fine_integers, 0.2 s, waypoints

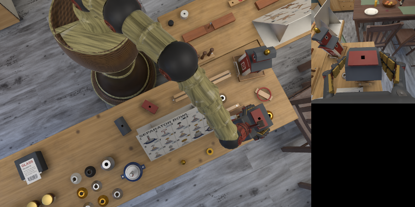R 806 -247 302, 56 45 -70, 62 -78 0, 107. Base. Camera 385 -429 1511, -3 12 -99, 97 24 0
80617,-24682,30181,-25279,-8820,-10643,10734,0,0,0

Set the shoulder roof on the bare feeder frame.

80675,-24633,29574,-25237,-8901,-10582,9782,12,5,0
